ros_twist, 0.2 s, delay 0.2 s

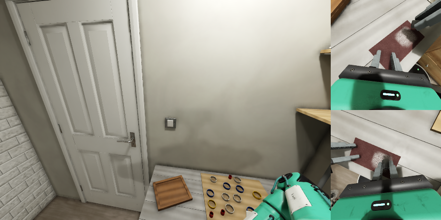R 312 -267 811, 42 5 -90, -2 -100 -6, 20. L 381 -155 776, 7 -69 -72, -99 -10 0, 30. Base. Camera 137 -40 1603, 85 -38 -35, -41 -91 0

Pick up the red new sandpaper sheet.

right_twist: {linear: {x: -0.009, y: 0.012, z: -0.017}, angular: {x: -0.08, y: -0.62, z: 0.18}}
right_gripper: {position: 0.000}
left_twist: {linear: {x: 0.000, y: 0.000, z: 0.000}, angular: {x: 0.00, y: 0.00, z: 0.00}}
left_gripper: {position: 0.030}
cmd_vel: {linear: {x: 0.000, y: 0.000}, angular: {z: 0.00}}
